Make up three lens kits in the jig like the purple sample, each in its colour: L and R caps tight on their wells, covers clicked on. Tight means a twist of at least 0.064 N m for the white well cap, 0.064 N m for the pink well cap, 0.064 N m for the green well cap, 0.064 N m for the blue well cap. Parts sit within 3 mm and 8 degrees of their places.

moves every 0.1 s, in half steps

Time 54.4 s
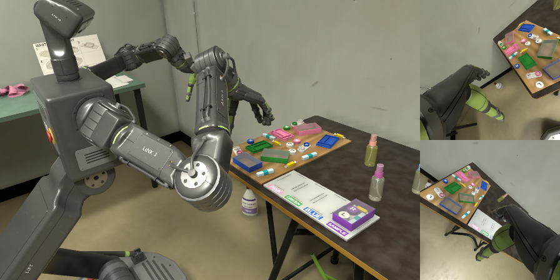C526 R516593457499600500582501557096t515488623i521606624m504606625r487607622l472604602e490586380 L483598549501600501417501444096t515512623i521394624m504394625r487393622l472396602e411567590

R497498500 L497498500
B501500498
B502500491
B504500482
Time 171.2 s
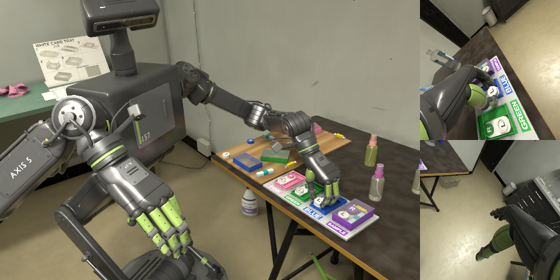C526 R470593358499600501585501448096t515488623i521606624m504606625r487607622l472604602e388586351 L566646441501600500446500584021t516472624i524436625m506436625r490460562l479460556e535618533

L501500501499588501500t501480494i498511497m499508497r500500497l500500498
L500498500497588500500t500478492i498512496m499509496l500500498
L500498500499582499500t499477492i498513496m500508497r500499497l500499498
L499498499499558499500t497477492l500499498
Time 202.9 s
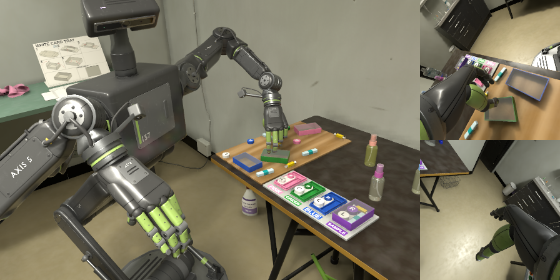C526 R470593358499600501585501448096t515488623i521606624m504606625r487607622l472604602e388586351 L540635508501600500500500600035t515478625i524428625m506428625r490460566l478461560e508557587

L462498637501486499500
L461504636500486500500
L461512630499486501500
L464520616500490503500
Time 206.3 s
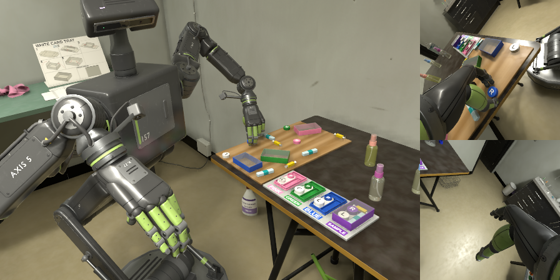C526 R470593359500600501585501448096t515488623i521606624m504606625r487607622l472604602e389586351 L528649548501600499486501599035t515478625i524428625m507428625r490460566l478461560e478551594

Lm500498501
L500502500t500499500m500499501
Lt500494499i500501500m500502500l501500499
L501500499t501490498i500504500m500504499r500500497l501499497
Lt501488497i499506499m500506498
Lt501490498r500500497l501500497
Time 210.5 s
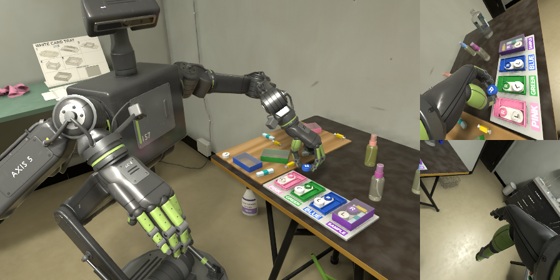C526 R470593358499600500585501448096t515488623i521606624m504606625r487607622l472604602e388586351 L564635466500600500407500536021t515469623i524432625m506433624r490458556l478459551e537596557

L548520384500456500500e550534347
L539524406501466499500e529520374
L528528432501474499500
L517528463501484499500
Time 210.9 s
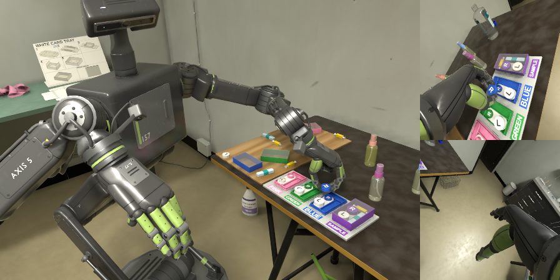C526 R470593358499600501585501448096t515488623i521606624m504606625r487607622l472604602e388586351 L571640448500600500401500515021t515469623i524432625m506433624r490458556l478459551e544602529

L508524486501492499500
L504516499
L501508501
hold
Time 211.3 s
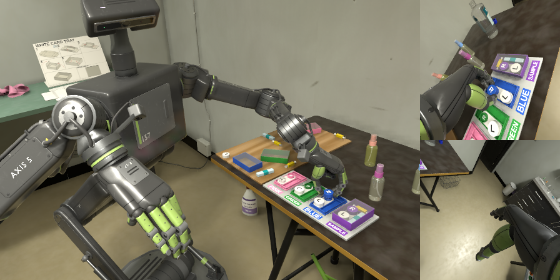C526 R470593358499600501585501448096t515488623i521606624m504606625r487607622l472604602e388586351 L573643446500600501401500511021t515469623i524432625m506433624r490458556l478459551e544604526

hold
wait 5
L499498504
L497498506
hold
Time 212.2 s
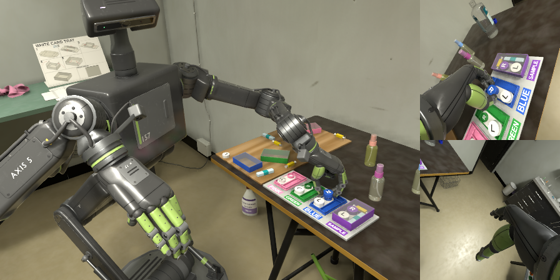C526 R470593358499600501585501448096t515488623i521606624m504606625r487607622l472604602e388586351 L573644447500600501401500511021t515469623i524432625m506433624r490458556l478459551e543604526

Lt500491498i498506499m501504500r500499499l500499500
hold
hold
L500498500497500500500
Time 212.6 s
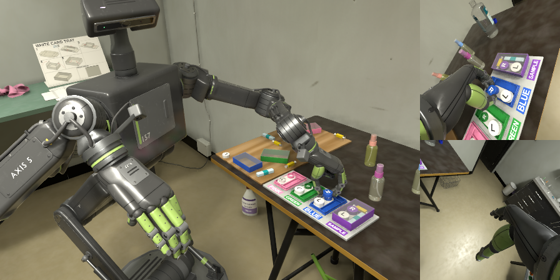C526 R470593358499600501585501448096t515488623i521606624m504606625r487607622l472604602e388586351 L573644447500600501401500511022t515470623i523433625m506433625r490457556l478458551e543604526

L501500499
L501502499499500499500
L500504500
L500506503
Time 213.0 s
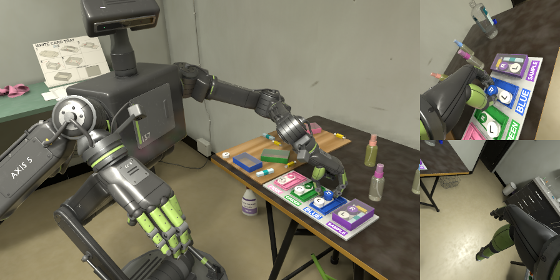C526 R470593358499600501585501448096t515488623i521606624m504606625r487607622l472604602e388586351 L573644446501600499401501511022t515470623i523433625m507433625r490457555l478458551e543605526

L500506503
L500506503
L499504501
L499502501
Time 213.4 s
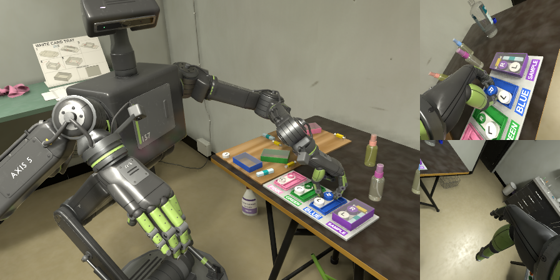C526 R470593358499600501585501448096t515488623i521606624m504606625r487607622l472604602e388586351 L573646446501600499401501511022t515470623i523433625m507433625r490457555l478458551e543605526

Lt502490498i500505499m500505498
hold
hold
hold
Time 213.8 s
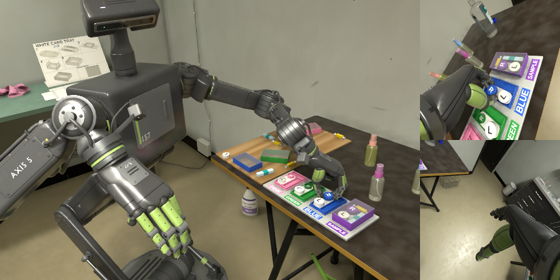C526 R470593358499600501585501448096t515488623i521606624m504606625r487607622l472604602e388586351 L573646446501600499401501511021t515469624i524433625m506433625r490457555l478458551e543605526

L501500501500534500500t501487496i499507498m500506498
L501500501500572500500t501486495
L501500501500596500500t502484495i499508498m500508497e499470569
L501500501500604500500
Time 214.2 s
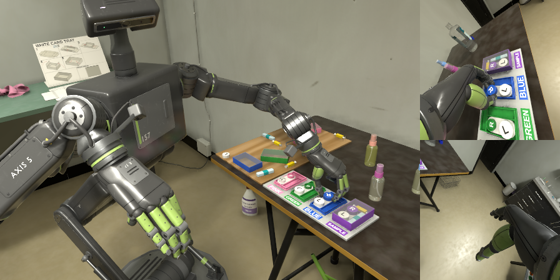C526 R470593358499600501585501448096t515488623i521606624m504606625r487607622l472604602e388586351 L573646446501600501420500560020t515469623i524433625m507434625r490457555l478458551e543602536

L503500503499598501500e502462544
L501498501497588500500
L500498500497580500500
L500498500500580500500
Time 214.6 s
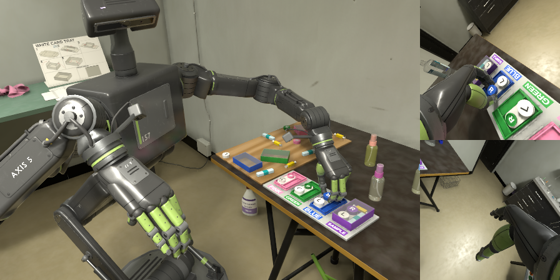C526 R470593358499600501585501448096t515488623i521606624m504606625r487607622l472604602e389586351 L574646446501600500465500594021t516469624i524433625m507434624r490457555l478458551e543596542

L500498500500578500500t501487497i499506499m500506499
L499498499497552500500t500495499i500502500m500502500
Lt500501500i500499500m500499500
Lt500502500i500497500m500496500
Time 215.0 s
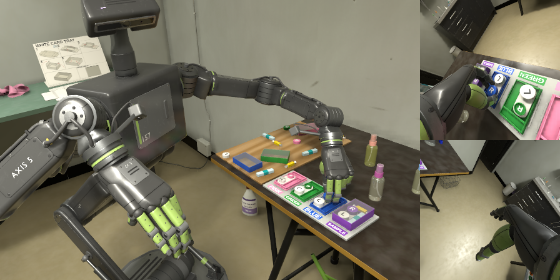C526 R470593358499600501585501448096t515488623i521606624m504606625r487607622l472604602e389586351 L574646446501600499502501600024t516472624i524432625m507433625r490457555l478458551e544597538

Lt500503500i500496500m500496500
Lm500497500
Li500499500m500499500
hold
L500498503500498500500i500501500m500501500
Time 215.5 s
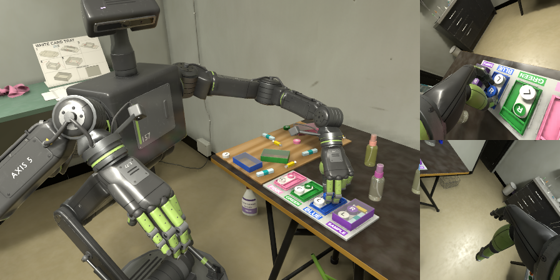C526 R470593358499600501585501448096t515488623i521606624m504606625r487607622l472604602e389586351 L574646446501600499502501600029t516474624i524429625m507430625r490457555l478458551e544597538

L500498503501472499500
L500496503501440499500t500501500r500500501
L497496503500420500500e487522518
L497496500499414501500t500502500i500499500m500499500r500501504l501502502e479560502
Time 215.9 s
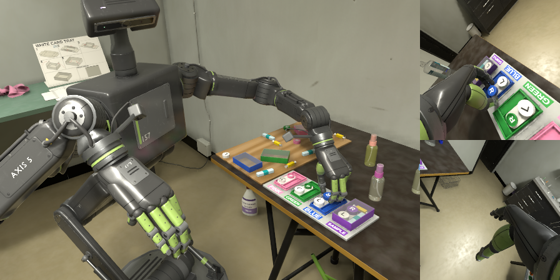C526 R470593358499600501585501448096t515488623i521606624m504606625r487607622l472604602e388586351 L573646446501600500459500591029t515475624i524430625m507431625r490457556l478458551e543598541

L499498501500408500500t500502500l500501503e477574480
L500498503500400500500r500503504l501502505
L501498501499394499500t500501500m500499500r500501505l500501503
L500500500501400499500t500501500r500501505
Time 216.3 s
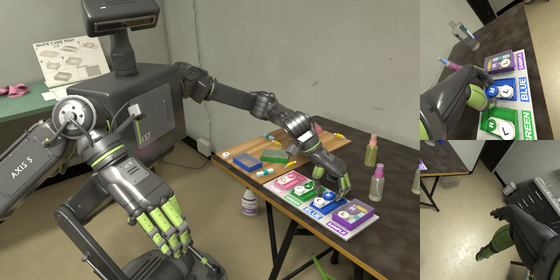C526 R470593358499600501585501448096t515488623i521606624m504606625r487607622l472604602e389586351 L574646446501600499409501540032t515476624i524429625m507430625r490460562l478460556e540610534

L499502501501418499500t500495500i500505500m500504500r500500505l501501504e503516432
L499500501501452499500l501501504
Li500505500m500504500
Lt500501500i500505500m500504500
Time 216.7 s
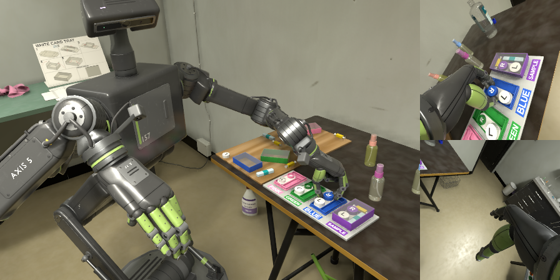C526 R470593358499600501585501448096t515488623i521606624m504606625r487607622l472604602e389586351 L574646446501600499401501512025t515474624i524434626m507433625r490460566l479461559e540612526

Li500501500m500504500
Lm500505500
L499500501500498500500m500505500
Lt501494499i499504499m499501499r500500499
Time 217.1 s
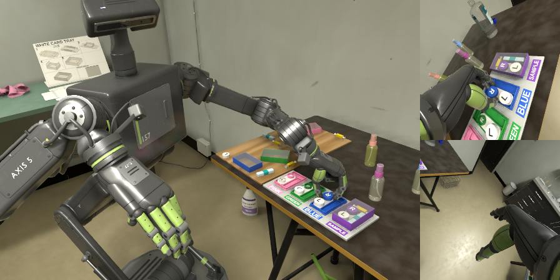C526 R470593358499600501585501448096t515488623i521606624m504606625r487607622l472604602e389586351 L574646446502600500401502512025t515476624i524435626m507437626r490460566l479461560e540612525

Lt501489498i499506499m499502499r500500497l500500498
Lt501488498i499506499m500503498l501500497
L499498501499508501500t502488497m500504498r500500497
L500498503499538501500t502488497i499507498m500505498r500500497l501499497
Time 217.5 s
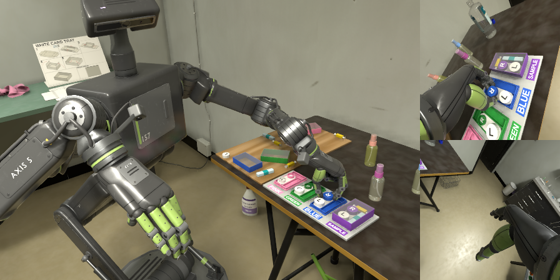C526 R470593358499600501585501448096t515488623i521606624m504606625r487607622l472604602e389586351 L574646446501600499401501517022t514473624i524436626m506437625r491460563l480461557e540612526

L500500503500572500500
L499500501500594500500i499508498r500500497l500500498
L499498501500604500500t501486496i499509497m500506497r500500497l500500498e505462561
L499498501500600500500t502484496i499510497m500507497l500500498
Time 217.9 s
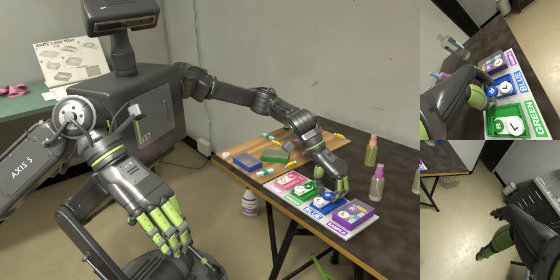C526 R470593358499600501585501448096t515488623i521606624m504606625r487607622l472604602e389586351 L574646446501600501435500576021t515472624i524436625m506437624r491460559l479461554e540607538

L500498503499592501500r499499497l500499498
L501498501499588501500l500499498
L499498501500586500500t502485496i498510497
L499498501499572499500t501491498i499506498m500504499
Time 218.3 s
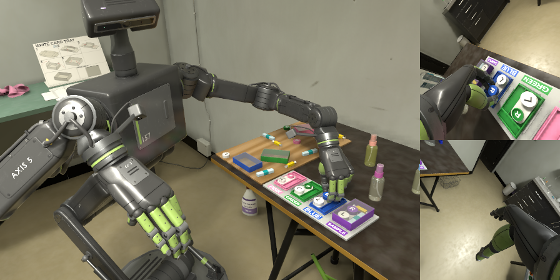C526 R470593358499600501585501448096t515488623i521606624m504606625r487607622l472604602e389586351 L574646446501600500492500600021t516472624i524434626m506439624r490459557l479459552e542602539

L496500501499540501500t499499500i500503499m500499500r500500501l500500501
Lt498502500i501501499m500497500
Lt498504500i501499499m500495500
Lt499505499i500497499m500493500r500500501l500501501
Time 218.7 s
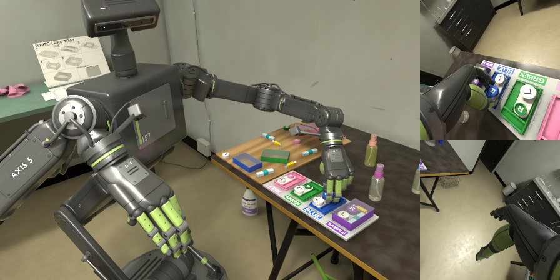C526 R470593358499600501585501448096t515488623i521606624m504606625r487607622l472604602e389586351 L574646446501600499503501600028t515476624i524430626m506435624r490459558l478459553e542603537

Lt500504500m500494501r500501503l500500503
Lt500501500i499498500m500496501r500502503l500500503
Li500499500m500498501r500500505l500500503
L500498503500488500500e500492508
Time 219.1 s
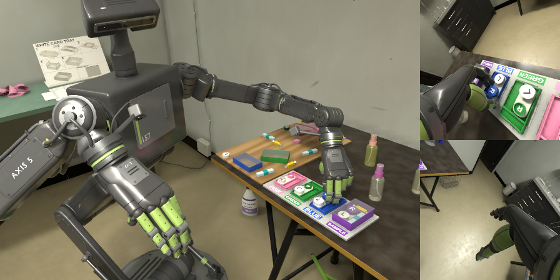C526 R470593358499600501585501448096t515488623i521606624m504606625r487607622l472604602e389586351 L574646446500600500502500600033t515478624i524429625m507430625r490461563l478460556e542603537

L500496503501456499500m500499500r500499503l500500502
L500496503501428499500r500500502e490504527
L496498501499414499500r500500502l501500502e480542509
L499496501499408499500i500501500e477560489
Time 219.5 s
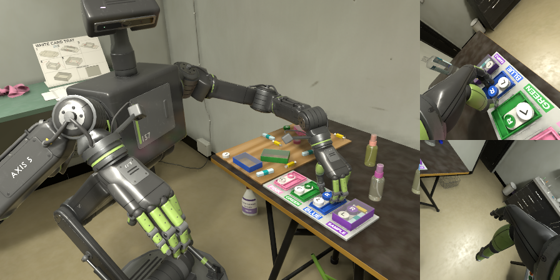C526 R470593358499600501585501448096t515488623i521606624m504606625r487607622l472604602e388586351 L574646446501600500459500591034t515477624i524428625m507429625r490460565l478460558e540605540

L499498501500400500500
L500498500500392500500l500501501
L500498500499396499500
L499498501499408499500t500498500i500502500m500502500
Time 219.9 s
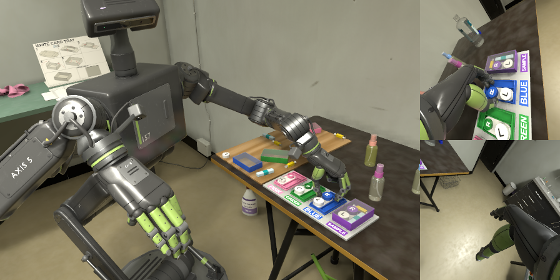C526 R470593358499600501585501448096t515488623i521606624m504606625r487607622l472604602e389586351 L574646446501600499405501531033t515477624i524429625m507429625r490460566l478461560e538614531

L499500501500438500500t500495500i500504500m500505500
L499500501503472500500i500505500
Lt500499500i500505500m500505500
Lt500502500i500505500m500505500
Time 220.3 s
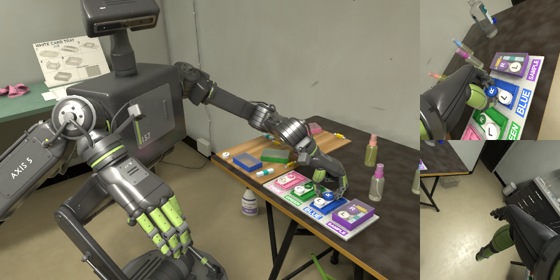C526 R470593358499600501585501448096t515488623i521606624m504606625r487607622l472604602e389586351 L574646446501600500401501511025t515475624i524434625m507435625r490460566l478461560e538617524

Li499500500m500505500
Lm500505500
Lt501497500i500502500m500501500
Lt501490498i500506499m500503498r500500498l501500499
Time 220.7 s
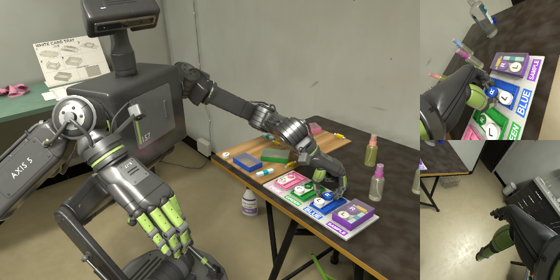C526 R470593358499600501585501448096t515488623i521606624m504606625r487607622l472604602e389586351 L574646446501600500401501511024t515476624i524436626m507438626r490460566l478461560e538616524

Lt502484496i499509498m499506497r500500497l501500497
Lt501487497i499506498m499505497
L499500501499526501500t502487497i499507498m500507498r500500497l501500497
L500500503499560501500t503486497i499508498r500500497l501499497
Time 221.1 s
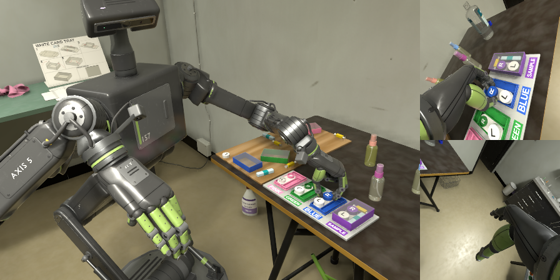C526 R470593358499600501585501448096t515488623i521606624m504606625r487607622l472604602e389586351 L574646446501600500402501519021t514473624i524437625m506438625r490460563l479461557e538616526

L500500503500586500500t503485496m500508497
L499500501500602500500t501484495i498509497m499508496r500500497l500500498
L499500501499604501500t500484496i498510497l500500498e509456554
L499500501499596501500m500508497r500499497l500500498
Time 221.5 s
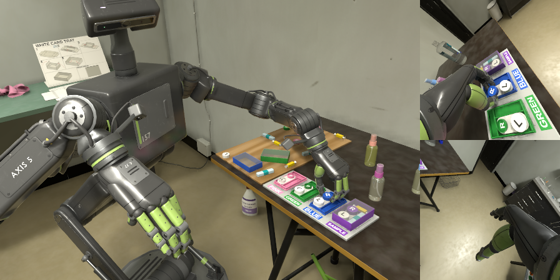C526 R470593358499600501585501448096t515488623i521606624m504606625r487607622l472604602e388586351 L574646446501600501436500577020t516473624i524436625m505438625r490460559l479460554e539610538

L499498501499592501500l500499498
L499498501499588501500
L497500503499580501500t499488497i499509497m500506498
L497500503499550501500t500496499i500503499m500502499
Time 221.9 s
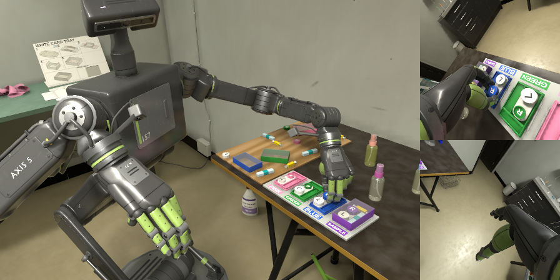C526 R470593358499600501585501448096t515488623i521606624m504606625r487607622l472604602e388586351 L574646446501600500494501600021t517472624i523434626m506439625r490459557l479459552e541605537

L496500504500520500500t500501500i501501500m500499500r500500501l500501501
Lt499503500i501499500m500497500
Lt499505500i500498500m500495500
Lt498505500i500496499m500492500r500500503l501501502
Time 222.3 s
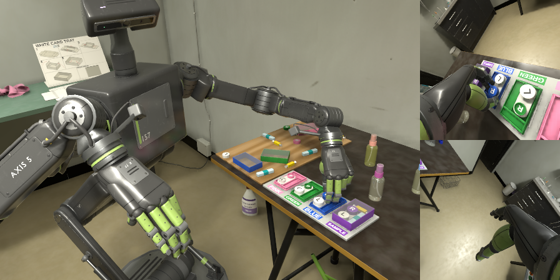C526 R470593358499600501585501448096t515488623i521606624m504606625r487607622l472604602e388586351 L574646446501600499503501600029t516477624i524430626m506435625r490459558l478460553e541605536

Lt499503500r500500504l501502503
Lt499500500i500498498l500500505
L499498501500494500500
L500498503500466500500r500500502l500499503
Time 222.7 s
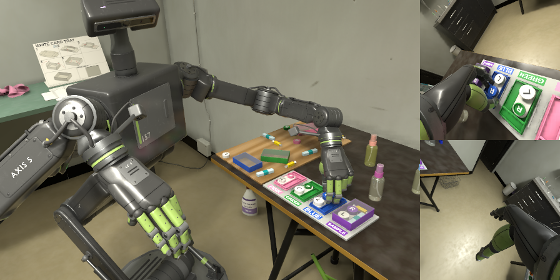C526 R470593358499600501585501448096t515488623i521606624m504606625r487607622l472604602e388586351 L574646446501600500498500600034t515478624i524428624m506429625r490459562l478461558e541606536

L500496503500434500500i500500501r500501503
L499496501500414500500i500501501r500500502e483528514
L499496501500406500500r500500502l500500501
L499498501500400500500
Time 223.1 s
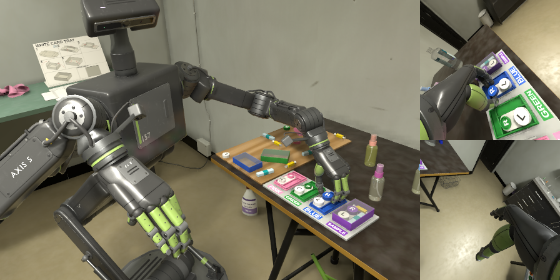C526 R470593358499600501585501448096t515488623i521606624m504606625r487607622l472604602e388586351 L574646447501600500439500579034t515478624i523429625m506429625r491460565l479461559e538610539

L500496500499394499500
L500498500499394499500
L499500501500404500500
L499502501500430500500t500495500i500504500m500505500
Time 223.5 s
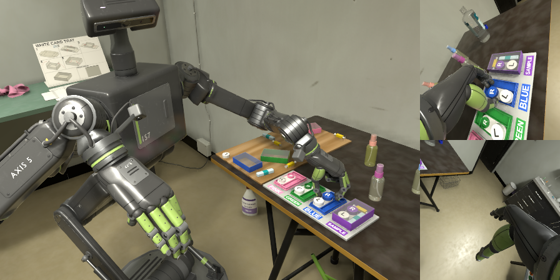C526 R470593358499600501585501448096t515488623i521606624m504606625r487607622l472604602e388586351 L574646447501600499402501520033t515478624i523429625m506429625r491460566l478461560e537616528

L499500501501466499500
Lt501500500i500504500m500505500
L500500503501500501500t501501500i500504500m500499500
Li500504500
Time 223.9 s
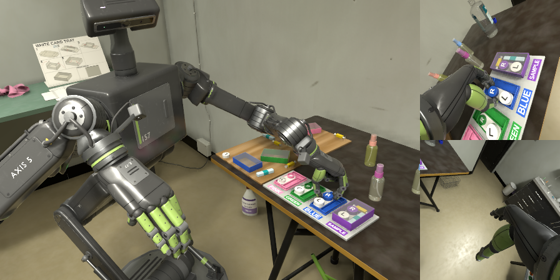C526 R470593358499600501585501448096t515488623i521606624m504606625r487607622l472604602e388586351 L574646447501600499401501512029t515478625i524434625m506432626r491460566l478461560e537617524

Li500505500
Li500505500
Li500503500
Lt501492499i500502499m500504499
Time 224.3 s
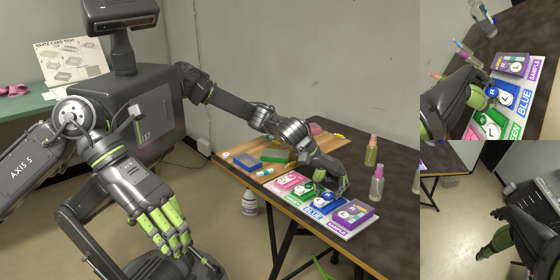C526 R470593358499600501585501448096t515488623i521606624m504606625r487607622l472604602e388586351 L574646447501600499401501512029t515478625i524437626m506431626r491460566l478461560e537617524

Lt501485497i499505498m500507498r499500497l501500497
Lt502481495i499508497m500509497
L499500501r500500497
L499500501500518500500t503484496i498511497m500505498r500500497l501500497
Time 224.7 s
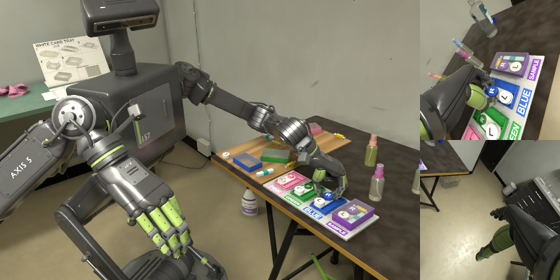C526 R470593358499600501585501448096t515488623i521606624m504606625r487607622l472604602e388586351 L574646447501600499401501513020t514472624i524436625m506437624r490460562l479461557e537617524

L500500500500552500500i498512497
L500502503500582500500m500504499r500500497
L500502503501604501500t502485496r500499497l500500498
L500498503499610501500
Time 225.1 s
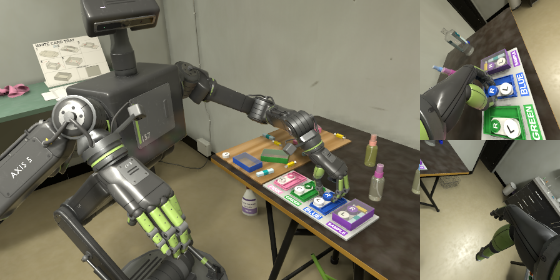C526 R470593358499600501585501448096t515488623i521606624m504606625r487607622l472604602e388586351 L574646446501600501428500569020t514472624i524436626m506438624r490460559l479461554e538613535

L500498503499604501500e513458538
L500500503499596501500r500499498l500499498
L501500501499590501500
L497500500499580501500
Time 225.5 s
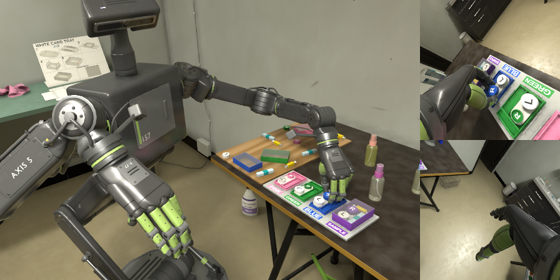C526 R470593358499600501585501448096t515488623i521606624m504606625r487607622l472604602e388586351 L575646446501600500487500599021t516471624i524434627m506438624r490459557l479460552e540607538

L494500503500552500500t500487497i499513496r499499499l500499499
L496502504499522499500t501485496i498513496m500506498
Li497516495r499498499l500499499
hold
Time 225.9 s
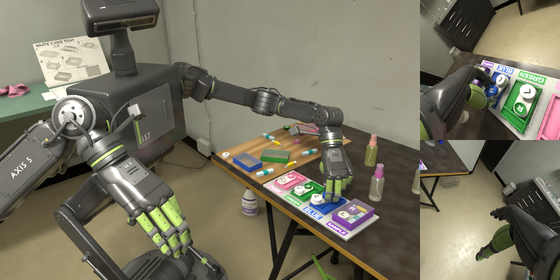C526 R470593358499600501585501448096t515488623i521606624m504606625r487607622l472604602e388586351 L574646446501600499503501600020t513471624i524436626m506438625r490457556l478459551e541606536

hold
Lt502489497i499510497m500504498
Lt501496499i500503499m500501499
Lt500501500i500499500m500499500
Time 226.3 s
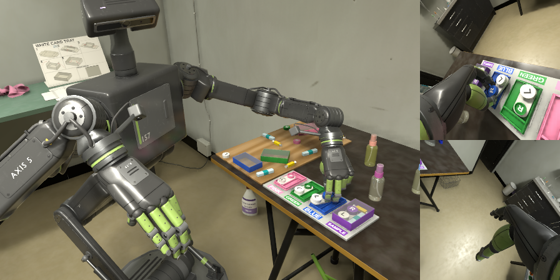C526 R470593358499600501585501448096t515488623i521606624m504606625r487607622l472604602e388586351 L574646446501600499503501600020t513472624i525436626m506437625r489457556l478458550e541606536

Lt500503500i499497500m500497500
Lt500505500i499495500m500495500
Lt501506500i499492499m500493500r500500503l501502503
Lt502506500r500502506l501502506
